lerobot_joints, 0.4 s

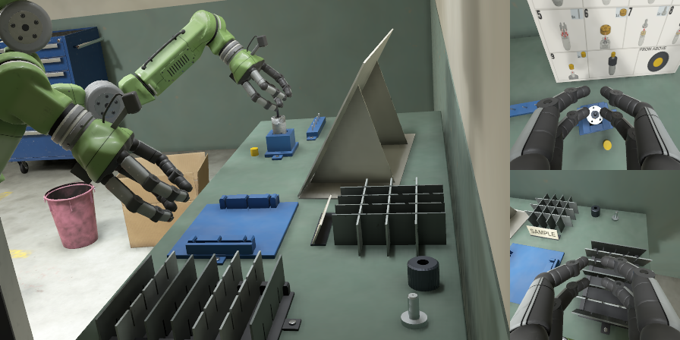R joints 23 -20 85 63 59 -108 96, 599 -303 167, 69 16 -71, 23 -97 0, 17, tips 18 -16 146, 18 17 146, -18 17 146, -18 -17 146. L joints 36 -10 76 56 65 -107 86, 591 408 134, 69 -14 -72, -19 -98 0, 14, tips 18 15 147, 18 -15 147, -18 -15 147, -18 16 147. Torso joints 639. Base. Camera 947 -1048 469, -28 91 -32, 96 25 -12
{"right_j1.pos": 23.1, "right_j2.pos": -20.1, "right_j3.pos": 84.9, "right_j4.pos": 62.6, "right_j5.pos": 59.1, "right_j6.pos": -107.6, "right_j7.pos": 96.1, "right_grip.pos": 14, "right_thumb_x.pos": 18.4, "right_thumb_y.pos": -16.4, "right_thumb_z.pos": 146.2, "right_index_x.pos": 18.4, "right_index_y.pos": 16.7, "right_index_z.pos": 146.1, "right_middle_x.pos": -18.4, "right_middle_y.pos": 16.7, "right_middle_z.pos": 146.1, "right_ring_x.pos": -18.4, "right_ring_y.pos": -16.7, "right_ring_z.pos": 146.1, "left_j1.pos": 36.0, "left_j2.pos": -10.3, "left_j3.pos": 76.3, "left_j4.pos": 55.9, "left_j5.pos": 65.2, "left_j6.pos": -107.3, "left_j7.pos": 85.6, "left_grip.pos": 11, "left_thumb_x.pos": 18.4, "left_thumb_y.pos": 15.0, "left_thumb_z.pos": 146.8, "left_index_x.pos": 18.4, "left_index_y.pos": -15.1, "left_index_z.pos": 146.5, "left_middle_x.pos": -18.4, "left_middle_y.pos": -15.5, "left_middle_z.pos": 146.6, "left_ring_x.pos": -18.4, "left_ring_y.pos": 15.6, "left_ring_z.pos": 146.6, "t1.pos": 639.4, "forward.pos": 0.0, "left.pos": 0.0, "turn_left.pos": 0.0}

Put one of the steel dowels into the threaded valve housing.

{"right_j1.pos": 23.1, "right_j2.pos": -20.0, "right_j3.pos": 84.9, "right_j4.pos": 62.6, "right_j5.pos": 59.0, "right_j6.pos": -107.5, "right_j7.pos": 96.1, "right_grip.pos": 14, "right_thumb_x.pos": 18.4, "right_thumb_y.pos": -16.6, "right_thumb_z.pos": 146.2, "right_index_x.pos": 18.4, "right_index_y.pos": 17.0, "right_index_z.pos": 146.2, "right_middle_x.pos": -18.4, "right_middle_y.pos": 17.0, "right_middle_z.pos": 146.2, "right_ring_x.pos": -18.4, "right_ring_y.pos": -17.0, "right_ring_z.pos": 146.2, "left_j1.pos": 37.9, "left_j2.pos": -6.3, "left_j3.pos": 70.6, "left_j4.pos": 55.1, "left_j5.pos": 59.5, "left_j6.pos": -96.7, "left_j7.pos": 82.6, "left_grip.pos": 0, "left_thumb_x.pos": 18.4, "left_thumb_y.pos": 5.9, "left_thumb_z.pos": 143.8, "left_index_x.pos": 18.4, "left_index_y.pos": -3.4, "left_index_z.pos": 142.6, "left_middle_x.pos": -18.4, "left_middle_y.pos": -3.6, "left_middle_z.pos": 142.7, "left_ring_x.pos": -18.4, "left_ring_y.pos": 3.8, "left_ring_z.pos": 142.8, "t1.pos": 639.3, "forward.pos": -0.1, "left.pos": -0.1, "turn_left.pos": 0.0}
